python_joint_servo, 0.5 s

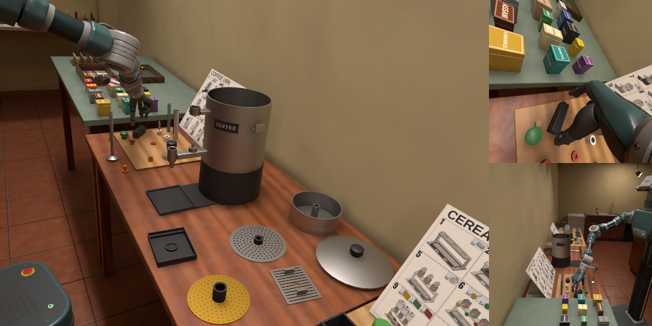R joints 66 14 -104 66 46 -32 45, 609 70 81, 0 0 -100, 83 55 0, 92, tips 15 -8 124, 23 97 127, 6 102 125, -10 40 66, -22 40 59. Torso joints 810. Base. Camera -171 -1206 656, 68 58 -45, 69 -71 12
arm.servo_j([1.145, 0.248, -1.814, 1.152, 0.799, -0.560, 0.794])
arm.gripper.move(0.092)
arm.move_thumb(0.015, -0.008, 0.124)
arm.move_index(0.023, 0.097, 0.127)
arm.move_middle(0.006, 0.102, 0.125)
arm.move_ring(-0.010, 0.040, 0.066)
arm.move_little(-0.022, 0.040, 0.059)
torso.move(0.810)
base.move(0.000, 0.000, 0.000)

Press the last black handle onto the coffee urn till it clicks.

arm.servo_j([1.124, 0.231, -1.813, 1.113, 0.787, -0.535, 0.785])
arm.gripper.move(0.093)
arm.move_index(0.023, 0.102, 0.125)
